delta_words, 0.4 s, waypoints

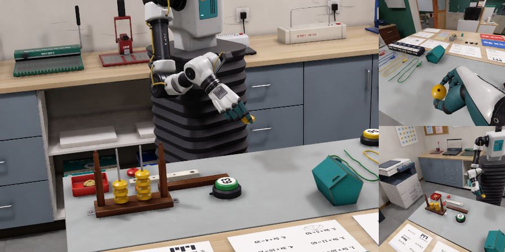R 148 630 1923, 56 82 15, 27 0 -96, 23, tips 15 21 124, 16 72 126, 6 45 63, -10 42 56, -22 42 51. Base. Camera 1590, -2 32 95, 100 6 0

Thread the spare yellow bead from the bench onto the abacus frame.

R left 34 up 20 near 28 cw 18 close 15t501516496i502484496m500500500r500500500l501499501 B500500499
